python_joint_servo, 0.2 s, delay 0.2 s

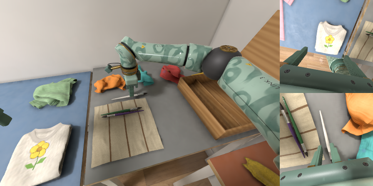R joints 104 17 -92 76 -124 106 -63, 594 -73 40, 0 0 -100, 100 -2 0, 23. L joints 3 129 25 123 154 -91 69, 414 304 206, 0 0 -100, 0 -100 0, 110. Torso joints 193. Base. Head -14 46. Camera 212 -20 426, 68 -17 -72, -25 -97 0
right.servo_j([1.815, 0.302, -1.600, 1.335, -2.166, 1.849, -1.099])
right.gripper.move(0.023)
left.servo_j([0.052, 2.259, 0.430, 2.150, 2.684, -1.583, 1.196])
left.gripper.move(0.110)
torso.move(0.193)
base.move(0.000, 0.000, 0.000)
head.move(-0.251, 0.798)

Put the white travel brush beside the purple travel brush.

right.servo_j([1.783, 0.295, -1.609, 1.310, -2.177, 1.814, -1.098])
head.move(-0.248, 0.799)
